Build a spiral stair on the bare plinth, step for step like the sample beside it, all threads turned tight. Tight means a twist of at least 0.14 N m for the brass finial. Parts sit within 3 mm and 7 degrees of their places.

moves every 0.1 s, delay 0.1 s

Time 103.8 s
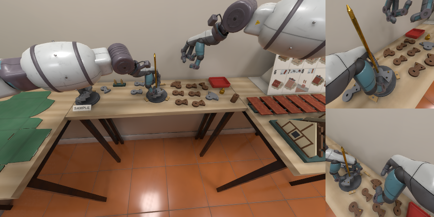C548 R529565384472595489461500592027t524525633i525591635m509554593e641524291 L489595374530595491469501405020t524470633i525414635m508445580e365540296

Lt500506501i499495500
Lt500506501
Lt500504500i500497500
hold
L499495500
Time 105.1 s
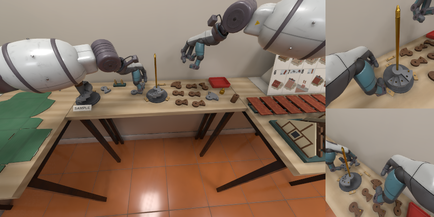C548 R529565384472595489461500592027t524525633i525591635m509554593e641524291 L469592379531595500497501400026t524474633i525409635m508445591e355539286

L474510503500481502500e496503495
L476510503501482501500e497502496
L480509502501485501500
L487506501500490501500
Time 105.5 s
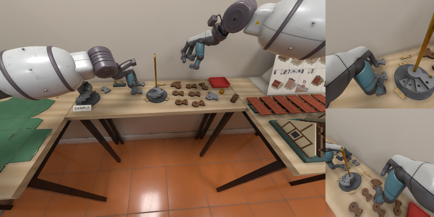C548 R529565384472595489461500592027t524525633i525591635m509554593e641524291 L458596381529595509523502403026t524474633i525409635m508446593e353540284

L492503501500494501500
L496502501500497501500
L498502500500498501500
L499501500
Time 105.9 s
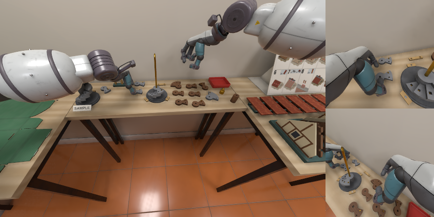C548 R529565384472595489461500592027t524525633i525591635m509554593e641524291 L455598381528595511531502405026t524474633i525409635m508446593e353541283

hold
hold
L500506500
L500512499
L499518499
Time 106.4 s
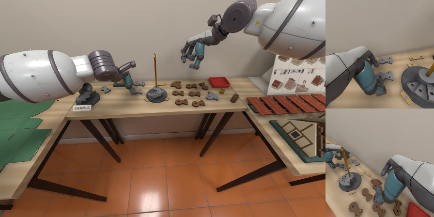C548 R529565384472595489461500592027t524525633i525591635m509554593e641524291 L455599381527596511531503405026t524474633i525409635m508446593e353542283

L499519500e502506501
L500516500
L501510500500500501500
L500506500
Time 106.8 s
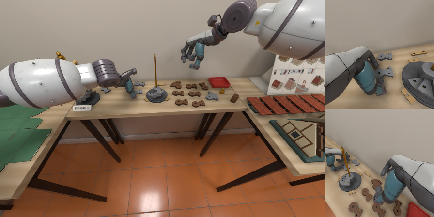C548 R529565384472595489461500592027t524525633i525591635m509554593e641524291 L455606381527596511531502405026t524474633i525409635m508446593e354545284

hold
hold
hold
L500502500t500497501i500504500
Lt500493501i501507500
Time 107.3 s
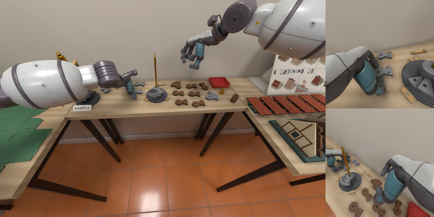C548 R529565384472595489461499592027t524525633i525591635m509554593e641524291 L455607381526596511531502405026t524474633i525410635m508446593e354545284

Lt500490500i501510500
Lt500491500i501505500
L500502501t500502499i500501499
Lt500500499i500503498m500500498
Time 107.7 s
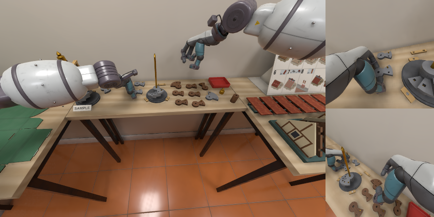C548 R529565384472595489461499592027t524525633i525591635m509554593e641524291 L455607381526596511531502405018t525469634i526415636m508446593e354545284

Lt500498498i501506497m501501496
Lt500496499i501506498
L500500500t500494499i501507498m500500496
L500493500i501508498m500500496
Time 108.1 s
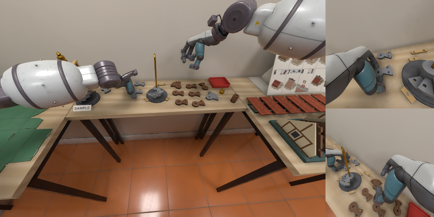C548 R529565384472595489461500592027t524525633i525591635m509554593e641524291 L455607381526596511531502405017t525469633i526416635m509446588e354545284

L501482500500501500500t500496499i501507498m500500496
L505467496500504500500t500498499i501504499m500500496e498483499
L509456492500508500500m500500496e497477498
L513450489500512500500e497476497
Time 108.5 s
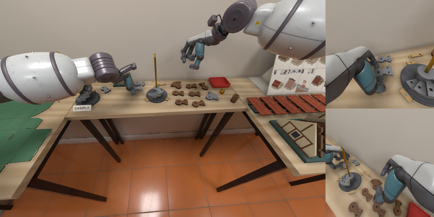C548 R529565384472595489461500592027t524525633i525591635m509554593e641524291 L457595379527596510526503403017t525469633i526416635m509446583e353539283

L515450487499514500500i500505499m500499497e496478496
L517449486499515500500t500497498i501506498e499478498
L518450486499515500500t500496499m500499498e500479499
L518449487500516499500i501507497e502478500
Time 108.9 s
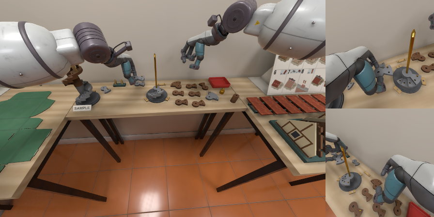C548 R529565384472595489461500592027t524525633i525591635m509554593e641524291 L464574373528596504505502400018t525469633i526416635m509445580e352530282

L519450488500516499500t500495498i501508497m500499499e502480501
L522451491499515500500e509480508
Re500496499 L526453496499514500500e514480514
L533457503499512499500e520482520
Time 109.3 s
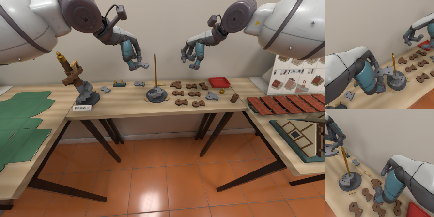C548 R528565384472595489461499592027t524525633i525591635m509554593e641524291 L473553369528596498483502401018t525469633i526417635m509444579e356521285

L535466509499510499500i501507498e526485525
Re500502500 L534475513500508500500t500496498i501506498m500500499
L528487514500505500500t499498499i500504499
L518499510m500500501
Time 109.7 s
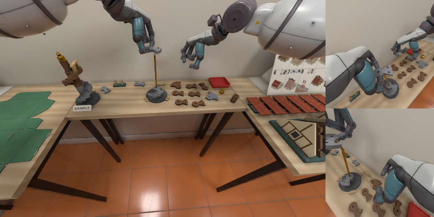C548 R529565384472595488461500592027t524525633i525591635m509554593e641524291 L487542373527596493472501404018t525469633i525416635m509444578e366516295

L508506505t499499499m500501502
L502506502
Lm500500502
L500501500
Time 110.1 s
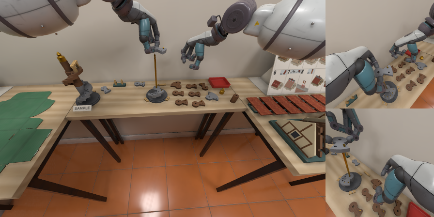C548 R529565384472595489461500592027t524525633i525591635m509554593e641524291 L489544375527596493471501404018t524469633i525416636m509445580e369517297

hold
hold
hold
L500503500500501498500
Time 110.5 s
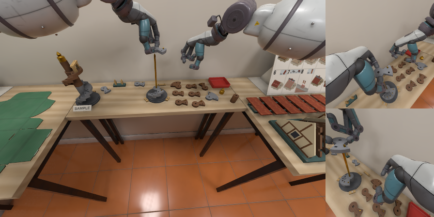C548 R529565384472595489461500592027t524525633i525591635m509554593e641524291 L489544375527596493472502404018t524469633i525416636m509444581e368517297

L500507500500502497500
L499512500
L500517500499501499500
L500526499
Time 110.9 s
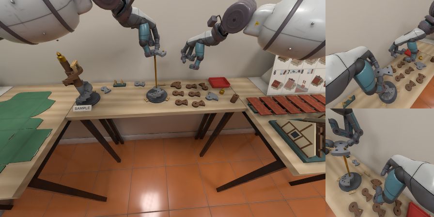C548 R529565384472595489461500592027t524525633i525591635m509554593e641524291 L489549375530595492470502405018t524469633i525416636m509444581e367521296

L500536500e495515498
L500542500e495517498
L500543500e498519500
L500543500e497520499
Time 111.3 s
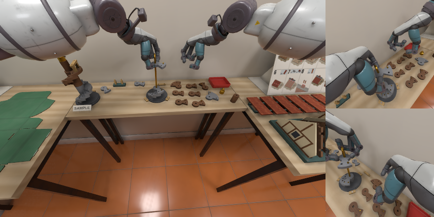C548 R529565384472595489461500592027t524525633i525591635m509554593e641524291 L489565374530595492469501405018t524469633i525416636m509444581e366527296

L500542500e498520499
L500542500e498520499
L500542500e500519500
L500536500e499517499
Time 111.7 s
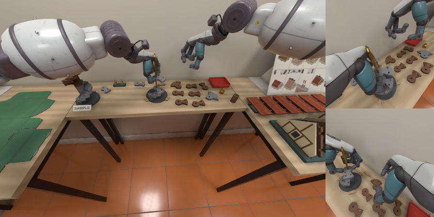C548 R529565384472595489461500592027t524525633i525591635m509554593e641524291 L489583375530595492469501405018t524469633i525416636m509444581e365536296

L501527500e499513499
L500518499
L500511500
L500506500
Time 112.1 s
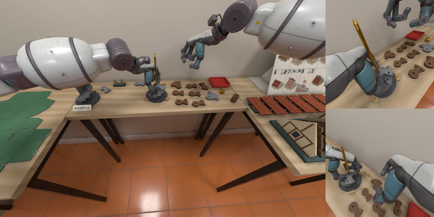C548 R529565384472595489461500592027t524525633i525591635m509554593e641524291 L489591375530595492470502405018t524469633i525416636m509444581e365540295

hold
L500502500
Lt500498499i501505498
hold
Lm500500499
L501501500
L501500500t500499500i500502500
Lt500501500i499500500m500500501
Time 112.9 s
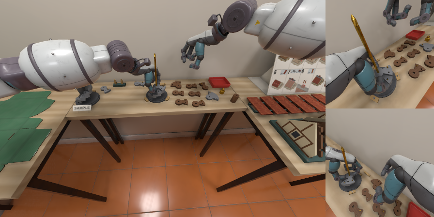C548 R529565384472595489461500592027t524525633i525591635m509554593e641524291 L489592375530595492470502405018t524469633i526416635m509444581e365540296

L500500500i500499500m500500501
Lt500502500
Li500499500
Lt500504500i500497499
Lt500505500i499494500m500501503
Lt500503500i499495500m500501506
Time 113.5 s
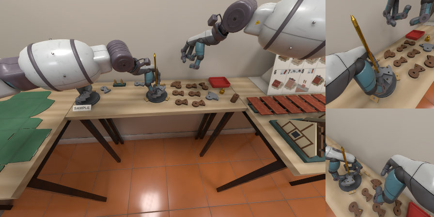C548 R529565384472595489461500592027t524525633i525591635m509554593e641524291 L489592375530595492470502405024t524473633i525413635m509444582e365540295

R502497500 L499496500i500498500m500501508
R505490500 L497489501m500500507
R510477500 L491479503m500500505
R516463500 L482469506e491484492
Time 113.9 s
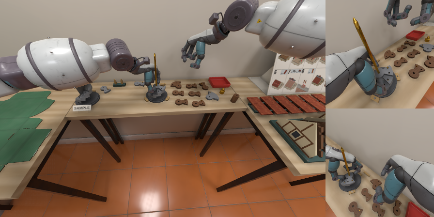C548 R530562384472595489461499592027t524525633i525591635m509554593e642523290 L488589375530595492469502405027t524475633i525409635m509446591e364539295

R520453501 L481460507e493479493
R521449501 L493452503m500500501e498478498
R520453501 L509448499e506474505
R518461502 L518448498
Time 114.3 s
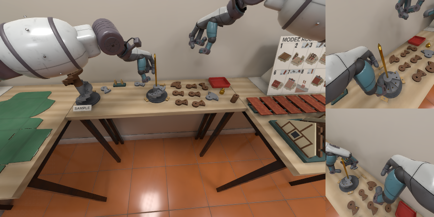C548 R538542384472595489461499592027t524525633i525591635m509554593e643517287 L484571377531595492470502405027t524475633i525409635m509446593e363529294

R514470502 L525451499500499500500
R508481501 L534460497500497500500
R505488501 L543471495500496501500e531476522
R503494500e500495498 L551484494500495501500e537480524
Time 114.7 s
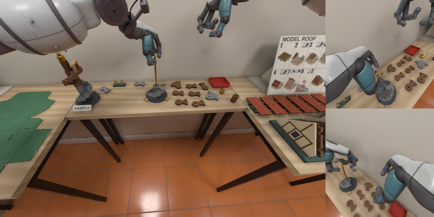C548 R543531384472595489461499592027t524525633i525591635m509554593e643515286 L496553375531595493472502404027t524475633i525409635m509446593e373520301

L555495494500495500500e539486525
L556504494500495500500e542490525
L554508494501494500500e542492523
L554509494501494500500e547495523
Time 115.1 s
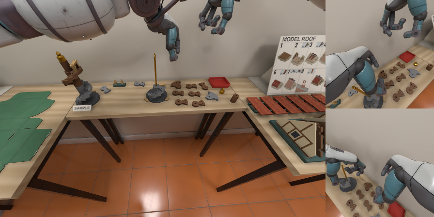C548 R544530384472595489461500592027t524525633i525591635m509554593e643514286 L518551373530595495479501402027t524475633i525409635m509446593e390514311

R500499500 L554510493501493500500e547496521
L554515493501493500500e551497520
L550523493500492501500e550502518
L545530495500490501500e549507516
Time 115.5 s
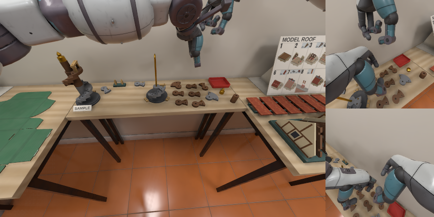C548 R544530384472595489461500592027t524525633i525591635m509554593e643514286 L541556370530595498490502401027t524475633i525409635m509446593e411514320

L538538495501488500500e543512513
L529546495501487500500e539518511
L521552496501486501500e534521509
L515554497501486501500e530524507
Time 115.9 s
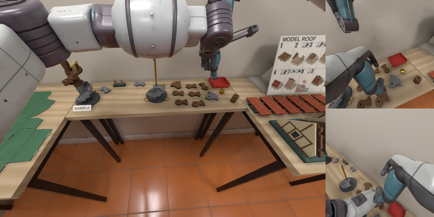C548 R544530384472595489461499592027t524525633i525591635m509554593e643514286 L555574369530595503507501400027t524475633i525409635m509446593e429521324

L511550498501488500500e525525505
L508542499500490500500e522523504
L505532499500492501500e519519503
L504520499500495501500e514512502
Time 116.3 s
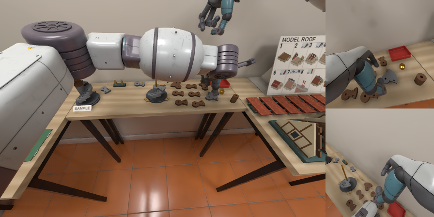C548 R544530384472595489461500592027t524525633i525591635m509554593e643514286 L560593368528596508524501403027t524475633i525409635m509446593e438530326

L502511500501497500500e506505500
L501507499
L501503499500499500500
hold
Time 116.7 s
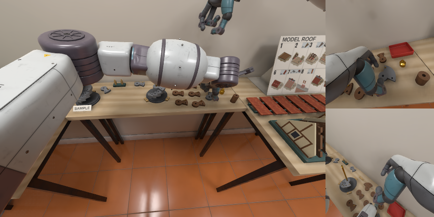C548 R544530384472595489461499592027t524525633i525591635m509554593e643514286 L561598368528596510528502404027t524475633i525409635m509446593e440533326

hold
hold
hold
L502505501
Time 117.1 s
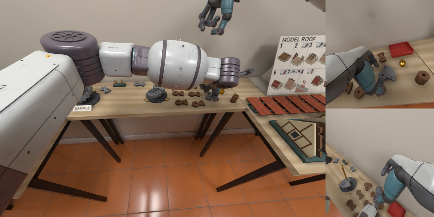C548 R544530384472595489461499592027t524525633i525591635m509554593e643514286 L561599368527596510528502404027t524475633i525409635m509446593e440533326

L505511502
L507517503
L505518503
L503516501e504506500
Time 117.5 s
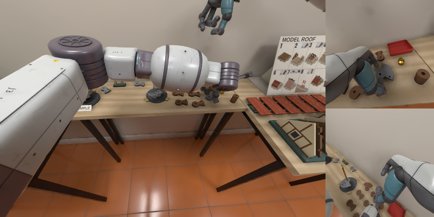C548 R544530384472595489461499592027t524525633i525591635m509554593e643514286 L563605369527596510528502404027t524475633i525409635m509446593e443537326

L501510500
L500505500
hold
hold
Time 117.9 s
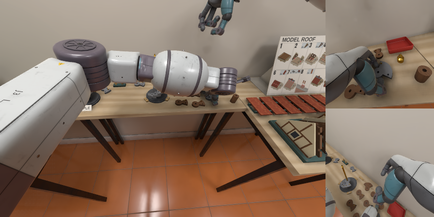C548 R544530384472595489461499592027t524525633i525591635m509554593e643514286 L563607369527596510528502404026t524474633i525409635m509446593e443538326

hold
Lt500497500i500503500
L500501500t500493500i501507500
Lt500490500i501510500
Lt500499500i500501500
Lt500499500i500501499m500500498
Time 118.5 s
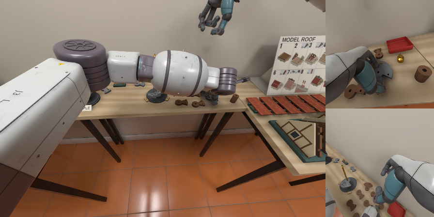C548 R544530384472595489461499592027t524525633i525591635m509554593e643514286 L563607369527596510528502404018t525469633i526415636m509446593e443538326

Lt500496499i501504498m500501496
Lt500495499i501505498
Lt500493498i501507498m500500496
Lm500500496
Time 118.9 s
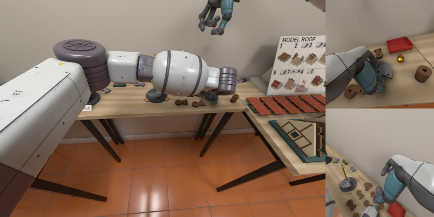C548 R544530384472595489461499592027t524525633i525591635m509554593e643514286 L563607369527596510528502404017t525469633i526416635m509446589e443538326

Lt500495499i501506499m500500496
Li500505499m500500496
Lt500495499m500500496
Lt500494499i501506498m500500496
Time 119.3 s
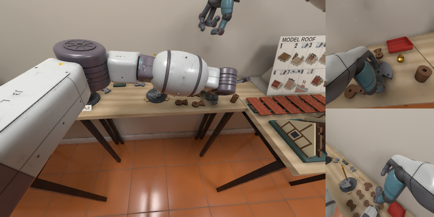C548 R544530384472595489461499592027t524525633i525591635m509554593e643514286 L563607369527596510528502404017t525469633i525416635m509446583e443538326

L500496500t500494498m500500497
L500488500m500499497
L494476500t501495499
L485466500t500497500i500504499m500498498e485479500
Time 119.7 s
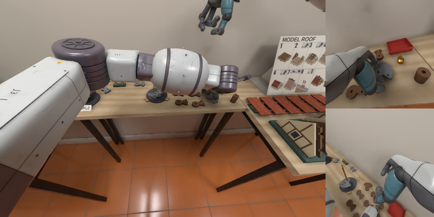C548 R544530384472595489461499592027t524525633i525591635m509554593e643514286 L562602369527596510528502404017t524468633i526415635m509445579e442535326

L474460500500499500500t500498500i500503499m500499500e474473498
L467460501m500500501e468475496
L463460501499499500500t501496498i501504498e464477494
L462463500499498500500i501505498e464480493
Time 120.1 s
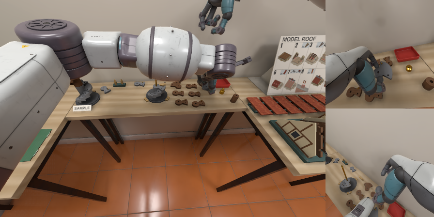C548 R544530384472595489461499592027t524525633i525591635m509554593e643514286 L550586369527596511530502404018t524469634i525415635m509445580e429525325

L462461501t501495498m500500499e464478491
L461462502499499501500t501494498i501506498e463479489
L460462502499498501500e464480488
L460465502499498500500e466481487
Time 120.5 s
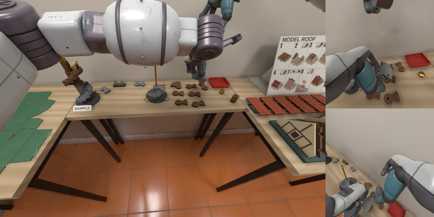C548 R544530384472595489461499592027t524525633i525591635m509554593e643514286 L533570370527596511532502405018t524468633i526416635m509445579e414517321

L459467503499497500500t501493498i501507498e465484486
L457466505500497500500m500499500e466485484
L456469504499497500500e465488483
L455472505499496501500t501494498i501506498e465489482
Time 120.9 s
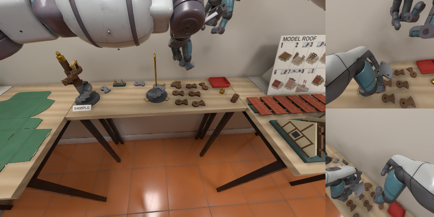C548 R544530384472595489461500592027t524525633i525591635m509554593e643514286 L516556371527596511536501407017t525468633i526416635m509444579e398510314

L455472506500496500500i501506498e468488481
L455475506499496500500e467491480
L458477506499496500500t500497499i500503499e473492482
L465485505499496501500t500498499m500501501e479496486
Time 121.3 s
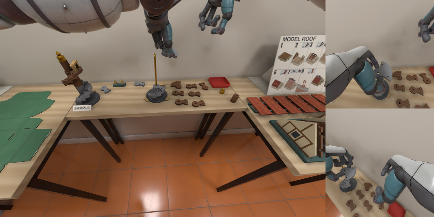C548 R544530384472595489461499592027t524525633i525591635m509554593e643514286 L497545373527596512541500409017t525468633i526416635m509444579e385506306

L475492504m500501502e485499490
L485500503500499500500e490500493
L493504501500499500500m500500502e494503497
L498504500e497502499
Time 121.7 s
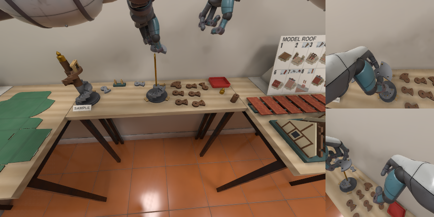C548 R544530384472595489461500592027t524525633i525591635m509554593e643514286 L489544374526596513544500410017t525468633i525416635m509445581e380506303

hold
L500501500
hold
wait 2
L500500500499499498500
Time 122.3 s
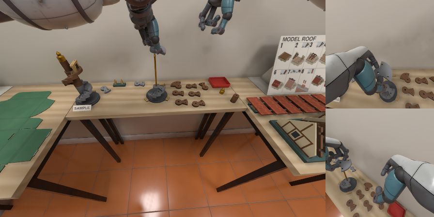C548 R544530384472595489461499592027t524525633i525591635m509554593e643514286 L489544374526596513544500410017t525468633i525416635m509445582e380506303

L500501501498498495500
L499502501495496492500
L499503501494495490500
L499505501495496491500
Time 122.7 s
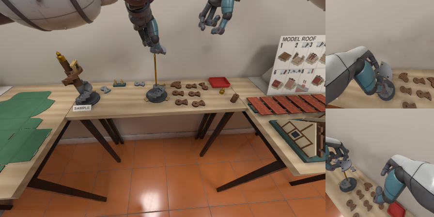C548 R544530384472595489461499592027t524525633i525591635m509554593e643514286 L489545375533594509547492412017t525468633i525416635m509445582e378510303

L500509501497497493500
L500518500
L500527500e496513500
L500536500e498514501
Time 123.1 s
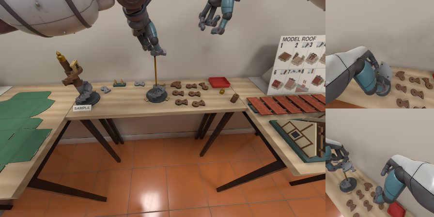C548 R544530384472595489461499592027t524525633i525591635m509554593e643514286 L489550375540591507549485414017t525468633i525416635m509445582e376515303

L500542500e497518501
L500544500e497520501
L501544500e499521502
L500544500e500521502
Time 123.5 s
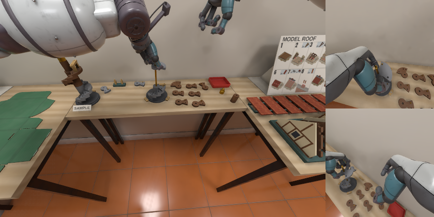C548 R544530384472595489461499592027t524525633i525591635m509554593e643514286 L490568375540591507549485414017t525468633i525416635m509445582e375523303

L500543500
L500537500
L500529500
L500520500
